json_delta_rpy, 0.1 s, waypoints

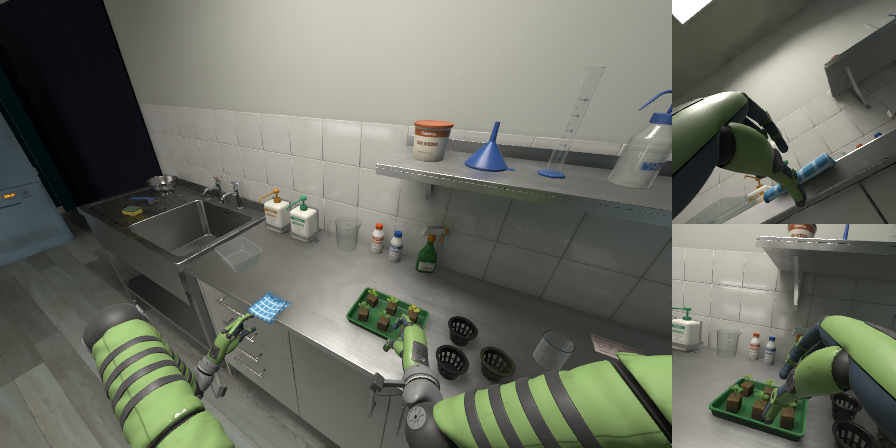R 476 147 189, 50 50 -71, 82 0 58, 22, tips 16 14 146, 15 69 144, 6 34 80. L 417 618 4, 99 -3 -10, -10 5 -99, 30, tips 16 -8 146, 15 -73 144, 6 -34 79. Camera 50 50 746, 75 45 -49, 52 -85 0

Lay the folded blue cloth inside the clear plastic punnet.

{"right": {"position": {"x": 0.3, "y": 0.0, "z": -0.1}, "grip": 0.19, "thumb": {"thumb_x": -1.6, "thumb_y": -0.9, "thumb_z": -0.1}, "index": {"index_x": 0.0, "index_y": 0.1, "index_z": 0.0}, "middle": {"middle_x": 0.3, "middle_y": -0.3, "middle_z": 1.2}}, "left": {"position": {"x": 41.6, "y": 0.2, "z": -17.1}, "rotation": {"roll": -2.7, "pitch": -5.6, "yaw": 2.1}, "grip": 0.25, "thumb": {"thumb_x": -1.2, "thumb_y": -0.5, "thumb_z": -0.2}, "index": {"index_x": 0.0, "index_y": 0.2, "index_z": 0.0}, "middle": {"middle_x": 0.2, "middle_y": 0.6, "middle_z": 1.3}}}
